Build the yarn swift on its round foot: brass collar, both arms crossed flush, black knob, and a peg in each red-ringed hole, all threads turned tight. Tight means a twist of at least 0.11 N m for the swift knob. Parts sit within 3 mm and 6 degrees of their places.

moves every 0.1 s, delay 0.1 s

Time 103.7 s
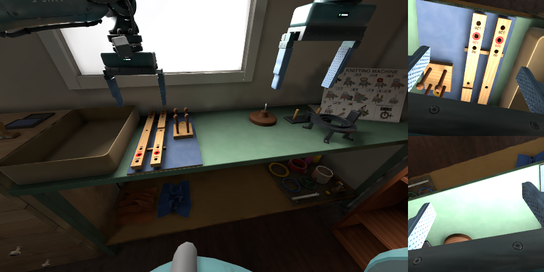C535 R553521325500600500401500489110e600487271 L455537343499600501401499490110e412497283 E494535

hold
R500497500 L500497500
R500491500e500491500 L500491500e500491500
R500483500e500482500 L500483500e500482500
R500476499e499478500 L500477500e500478500
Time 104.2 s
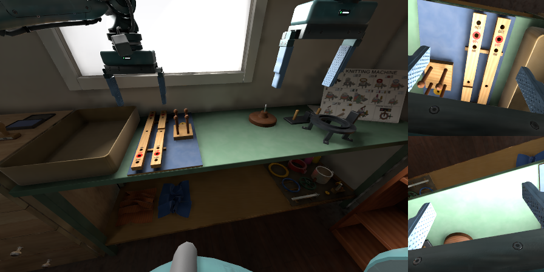C535 R553520325500600500401500489110e599487271 L455537343499600501401500490110e412497283 E494535

R500474500e498478500 L500475500e501478500
R500477500e499479500 L500477500e501479500
R500480500e500480500 L500479500e500480500
R500481500e500480500 L500480500e500480500
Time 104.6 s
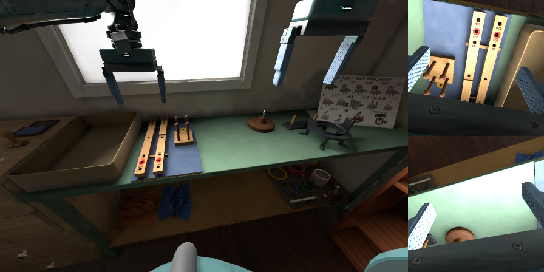C535 R553519325500600500401500489110e599487271 L455536343499600501401499490110e413496283 E494535

R500484500e501481500 L500484500e499481500
R500491500e502486500 L500492500e498486500
R500498500
hold
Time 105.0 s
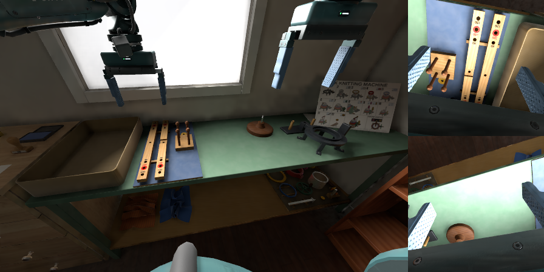C535 R553521325500600500401500489110e600487271 L455538343499600501401499490110e412497283 E494535

hold
hold
hold
B501499498
B504496495
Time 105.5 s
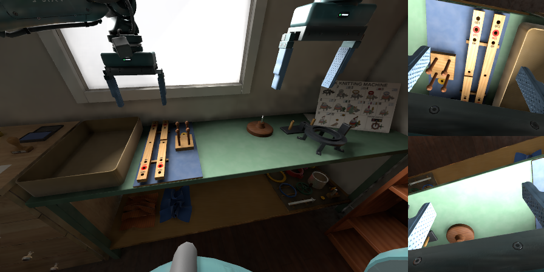C535 R553521325500600500401500489110e600487271 L455537343499600501401499490110e412497283 E494535

B507492490
B511488485
B515484480
B518480476
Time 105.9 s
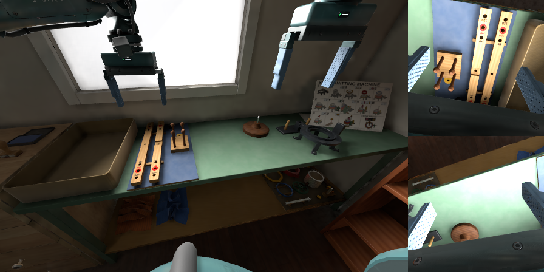C535 R553521325500600500401500489110e601487271 L455537343500600501401500490110e414497285 E494535

B520477472
B522474468
B525471465
B528468462
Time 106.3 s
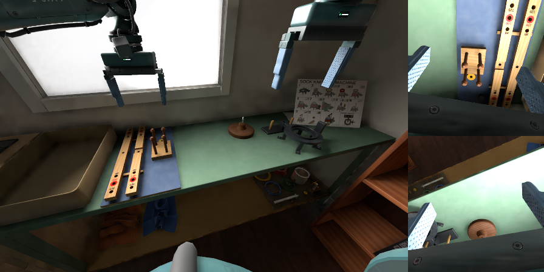C535 R553521325500600500401500489110e602487271 L455537343499600501401500490110e415497286 E494535

B529466459
B530464456
B532463455
B533461454
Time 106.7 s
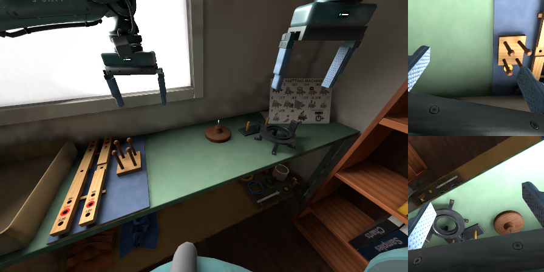C535 R553521325500600500401500489110e600487271 L455537343499600501401500490110e412497283 E494535

B533461453
B533460452
B534460452
B534461452
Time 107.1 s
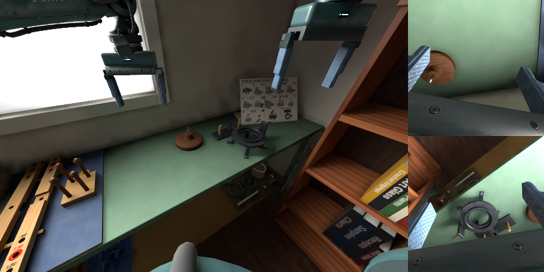C535 R553521325500600500401500489110e600487271 L455537343499600501401499490110e412497283 E494535

B532462454
B531463455
B530465458
B529467460
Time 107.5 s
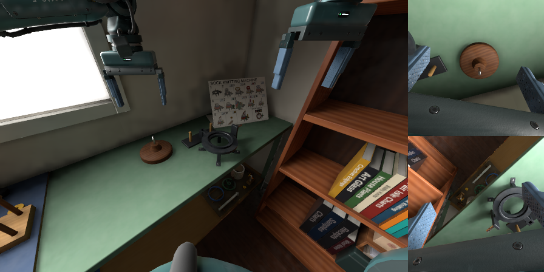C535 R553521325499600500401499489110e600487271 L455537343499600501401499490110e412497283 E494535

B526470463
B524472466
B521476470
B519479474
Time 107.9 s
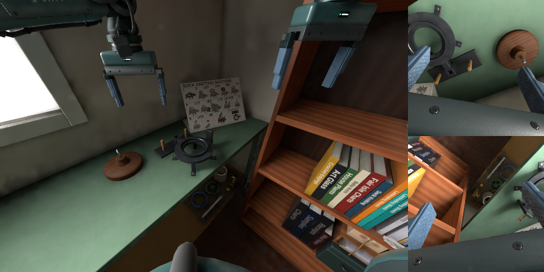C535 R553521325499600500401499489110e599487271 L455537343499600501401499490110e412497283 E494535

B516482478
B513486482
B509490487
B506493492
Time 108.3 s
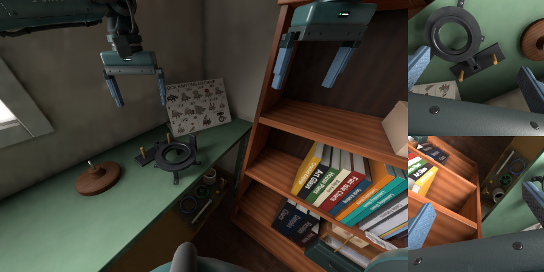C535 R553521325499600500401499489110e599487271 L455537343499600501401499490110e412497283 E494535

hold
hold
hold
hold
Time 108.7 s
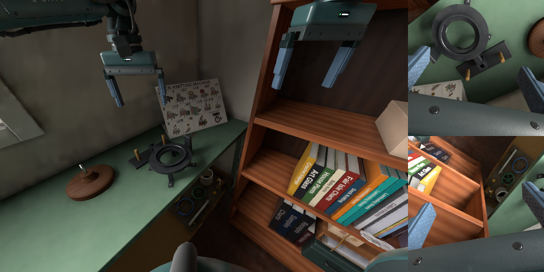C535 R553521325500600500401500489110e600487271 L455537343499600501401499490110e412497283 E494535

hold
E501500
E514500
E541500
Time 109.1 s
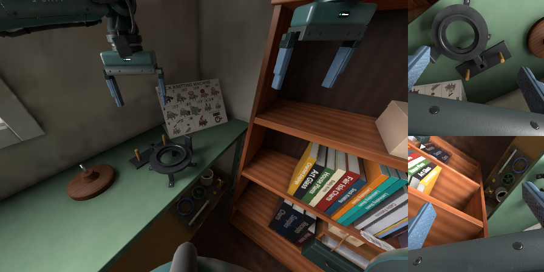C535 R553521325500600500401500490110e600487271 L455537343499600501400499490110e412497283 E494535

E575501
E606501
E628502
E638502
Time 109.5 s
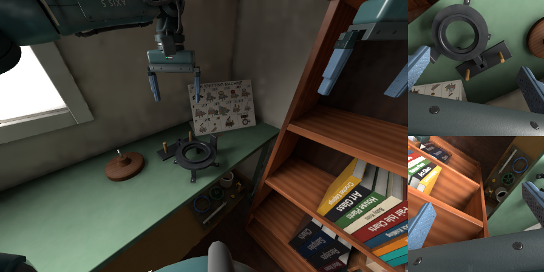C535 R582521302500600500403500523110e608487235 L495537351500600501403499523110e435497308 E513535

E634502
E617501
E587501
E551501
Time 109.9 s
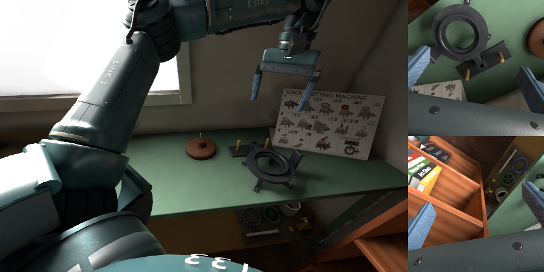C535 R608520252500600500426500567110e598487181 L556537337500600501426499567110e482496329 E542536

hold
hold
hold
hold
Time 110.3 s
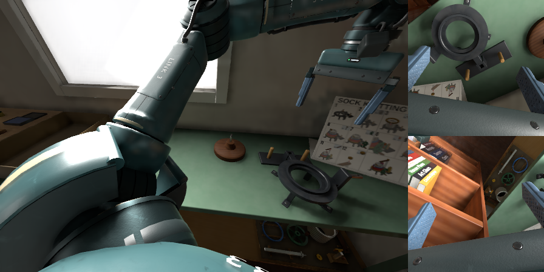C536 R610520232500600500439500579110e589487164 L574537325500600501439499579110e500496330 E552536

hold
hold
L492503504500498500460
L483507509500495500460
L469511516500487500460
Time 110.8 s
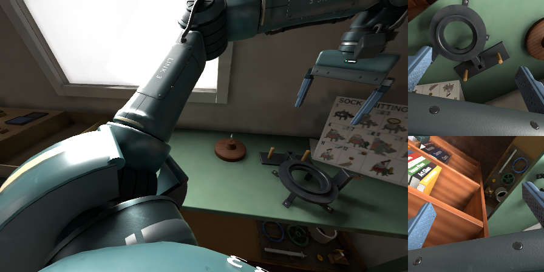C536 R610520232500600500439499579110e588487164 L572538327500600501437499578101e499496331 E552536

L457515522500478500460
L449518525500469500464e448504519
L447518526500462501500e446505514
L446517526499460501500e447509511
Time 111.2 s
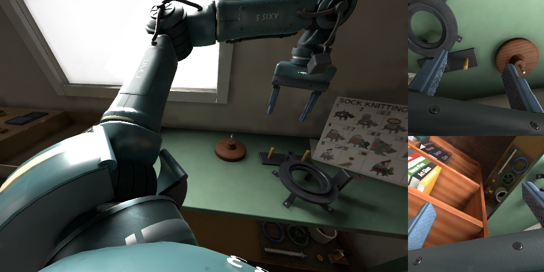C536 R610520232500600500439500579110e589487164 L550546338500600501409500542061e475499340 E552536

L446517527499459501500
L446516528500459500500
L446515528500459501500e450528507
L446515527500459501500e452534505
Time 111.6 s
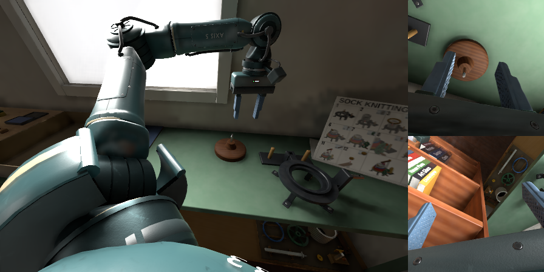C536 R610520232500600500439499579110e588487164 L529552348500600500401500490052e457504344 E552536

L446516527500459501500e455539502
L447515528500459501500e459543499
L447514528500459501500
L446514528500459501500
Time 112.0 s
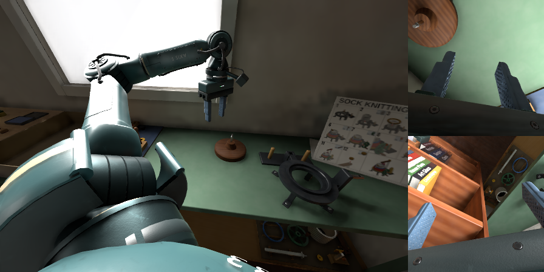C536 R610520232500600500439499579110e589487164 L506559360500600500426500433052e437522345 E552536

L447513528501460501500
L454511524501465501500
L464509519500472501500
Re500500500 L468508518500476501500e487516491
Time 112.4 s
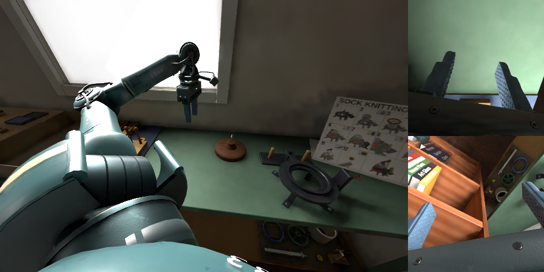C536 R610520232500600500439500579110e589487164 L485565371500600500472500404052e424539340 E552536

L462509521500472501500e484512488
L452512525500465501500e481511485
L447514527501460500500
L446515528501459501500
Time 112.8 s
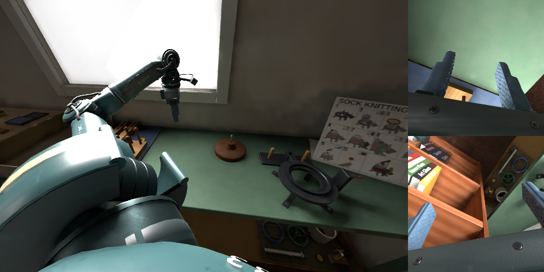C536 R610521232500600500439500579110e589487164 L466570381500600499519499402052e417546335 E552536

L446514529500459501500e488502488
L447515528500460500500e490498490
L446516528501459500500e495499496
L446516529501459501500
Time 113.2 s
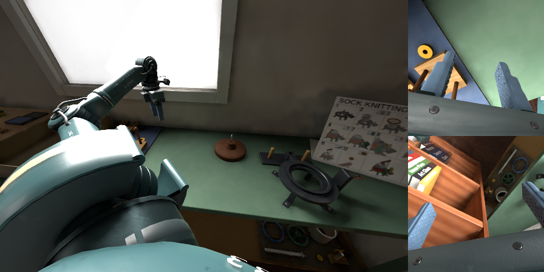C536 R610520232500600500439500579110e589487164 L443576393501600499573499432052e412547330 E552536

L448516528500463501500
L451517527500468500500
L461514522501477500500
L473510515501487501500
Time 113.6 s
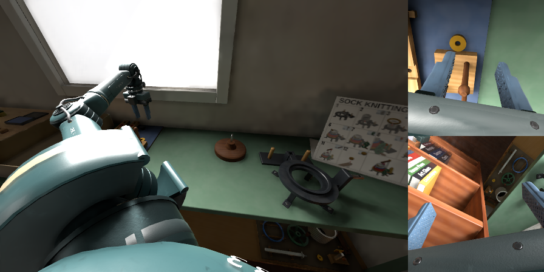C536 R610520232500600500439500579110e589487164 L420584404501600499598499478052e413546331 E552536

L486505509501495501500
hold
L500500502
hold
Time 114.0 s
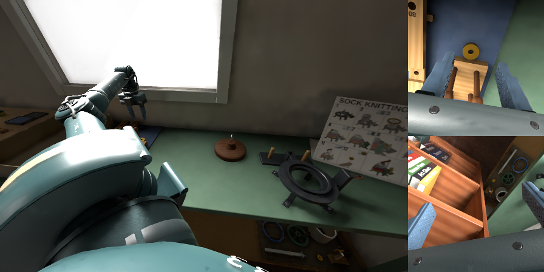C536 R610520232500600500439500579110e589487164 L415586407500600500599500486052e415544333 E552536

hold
L501503499
L500508497500499500500
L499517493
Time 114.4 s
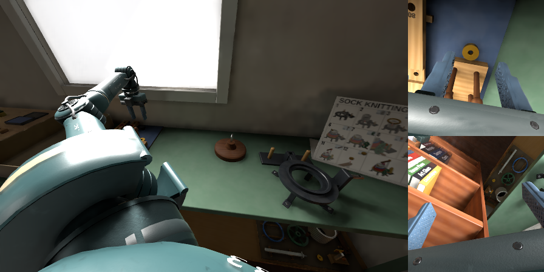C536 R610520232500600500439500579110e588487164 L415587407500600500599500486052e414545333 E552536

L498527489e488511486
L497532486e486514482
L497533485e486512481
L497527487500499500500e489509484
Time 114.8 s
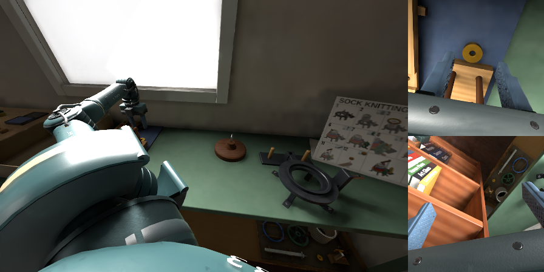C536 R610520232500600500439500579110e589487164 L414598402500600500599500487052e410548328 E552536

L498517491e494507491
L500509495
hold
hold
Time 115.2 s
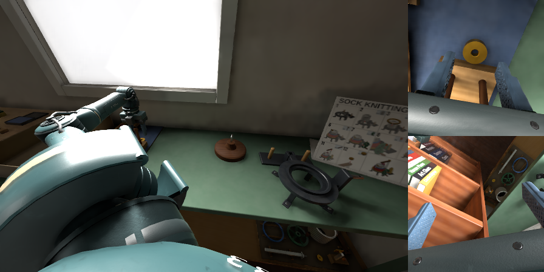C536 R610521232500600500439500579110e589487164 L413606398500600500599500488052e407552323 E552536

hold
hold
hold
L499500500
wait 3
L499504500
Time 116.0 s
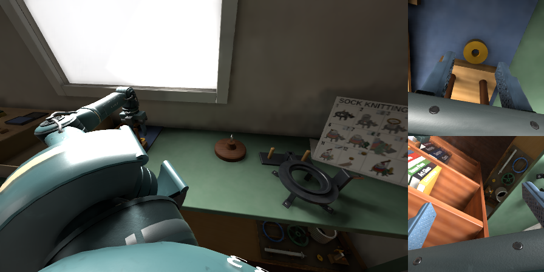C536 R610521232500600500439500579110e589487164 L413605398500600500599500488052e407552323 E552536

L499510500
L500517500
L500520500
L500518500
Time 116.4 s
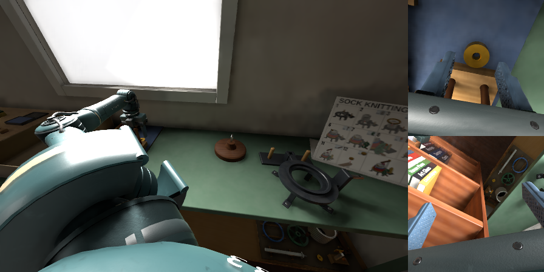C536 R610521232500600500439500579110e589487164 L413610398500600500599500488052e407552323 E552536

L500513500
L500507500
hold
hold
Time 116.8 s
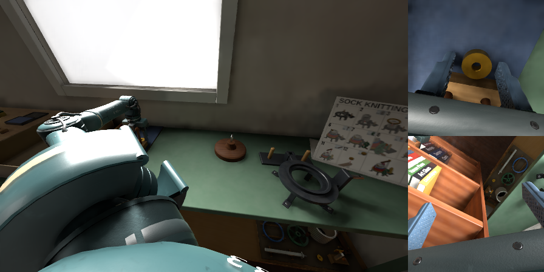C536 R610521232500600500439500579110e589487164 L412616398500600500599500488052e407552324 E552536

L500499500500500499460
L500500500500500499460
L500500500500500500460
L500500500500500500460
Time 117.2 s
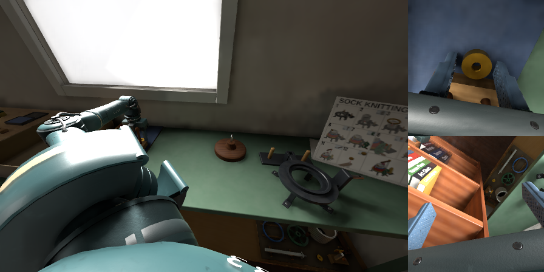C536 R610521232500600500439500579110e589487164 L412615398500600500599500487042e407552324 E552536

L500500500500500500464
hold
hold
hold
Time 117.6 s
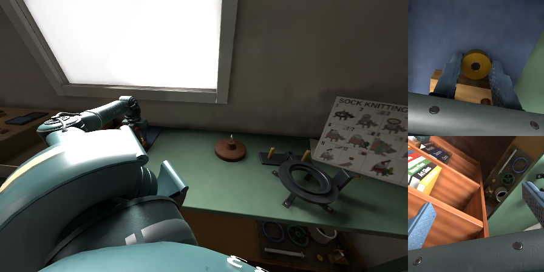C536 R610521232500600500439500579110e589487164 L412615398500600500599500488035e407552324 E552536

hold
hold
hold
L500488500
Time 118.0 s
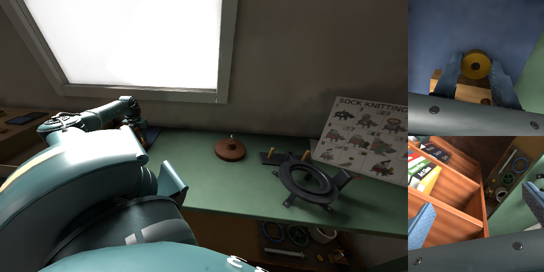C536 R610521232500600500439500579110e589487164 L412615398500600500599500488035e407552324 E552536

L501476500
L505476499500499500500e499501499
L511481498500496500500
L523479497500491500500
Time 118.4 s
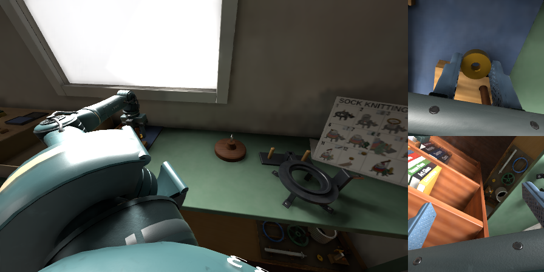C536 R610520232500600500439500579110e589487164 L413608398500600500599500488035e407552323 E552536

L535475495500488500500
L547475493500486500500
L554478492499485500500
L558482491499484500500e510496513
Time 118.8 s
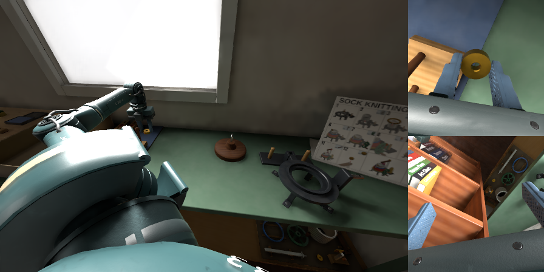C536 R610520232500600500439500579110e589487164 L431597396500600501600500508035e408550325 E552536

L560485491499483500500e513497515
L561487491500483500500
L562488491500484499500
L562490491499484499500
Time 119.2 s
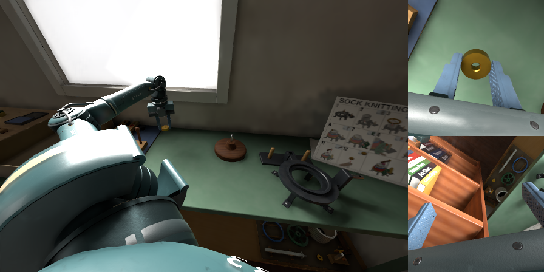C536 R610520232500600500439500579110e589487164 L454591392499600501596500529035e413548330 E552536

L562491491499483500500
L561493491500483500500
L562493490500483499500
L562495490500483499500
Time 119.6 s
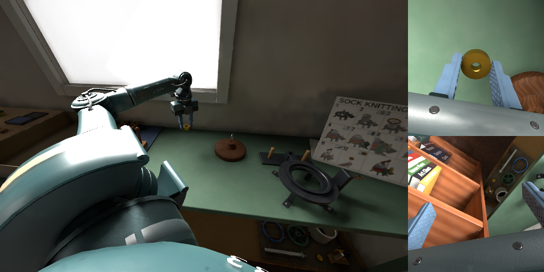C536 R610520232500600500439500579110e588487164 L481587388499600501586500552035e424541340 E552536

L562496491500483500500
L561498492500484500500e546481518
L561499492500485500500e549482515
L559500492500488499500
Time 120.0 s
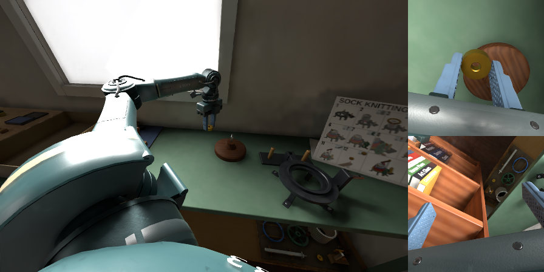C536 R610520232500600500439500579110e588487164 L509586384499600500570500571035e442534349 E552536

L555503492500492499500
L541503494
L526502496
L512501498
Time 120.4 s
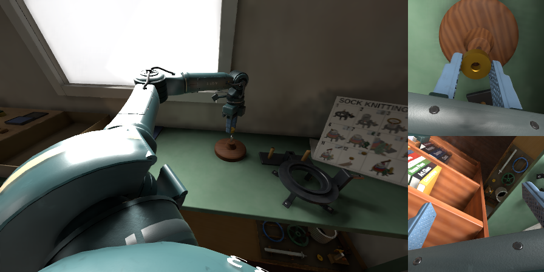C536 R610520232500600500439500579110e588487164 L532586381500600500561500580035e462530352 E552536

hold
hold
hold
hold
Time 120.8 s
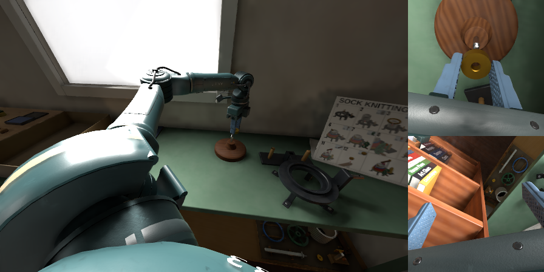C536 R610520232500600500439500579110e588487164 L535587380500600501561499579035e464529353 E552536

L497502502
L495504503
L494505503
L496505502
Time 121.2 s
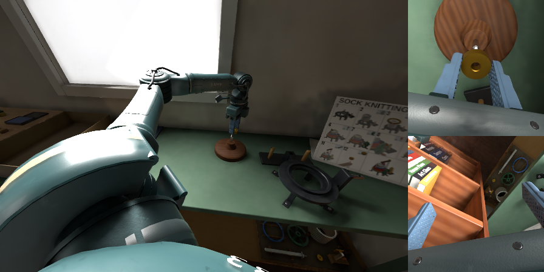C536 R610520232500600500439500579110e588487164 L534588381500600501561499579035e464530353 E552536

L498506501
L499506500
L499508500
L500510500
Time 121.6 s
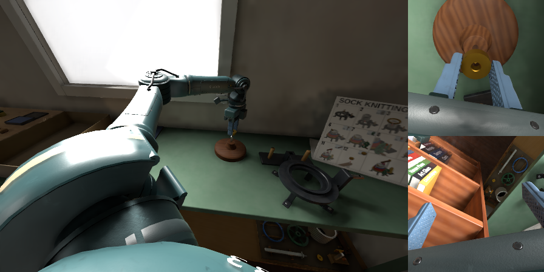C536 R610520232500600500439500579110e588487164 L533590381500600501561500579035e463531353 E552536

L500512500
L500511500
L500507500
hold
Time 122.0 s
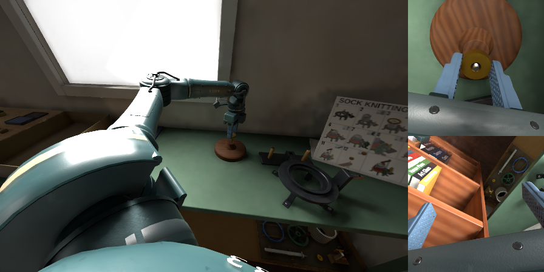C536 R610520232500600500439500579110e588487164 L533595381500600500561499579035e463533353 E552536

hold
hold
hold
L500506501
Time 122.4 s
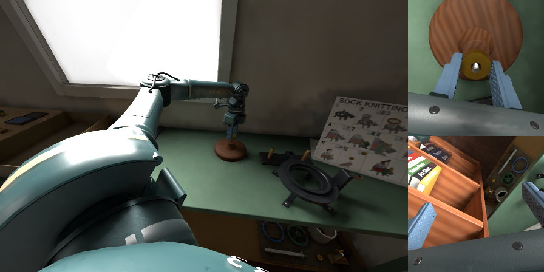C536 R610520232500600500439500579110e588487164 L533596381500600501561499579035e463533353 E552536

L500512501
L499514501
L499512501
L499509501
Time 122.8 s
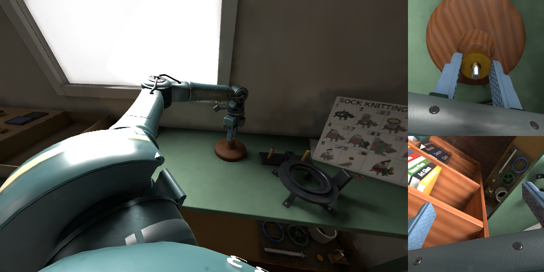C536 R610520232500600500439500579110e588487164 L533600381500600500561500579035e463534353 E552536

L499507501
hold
hold
hold
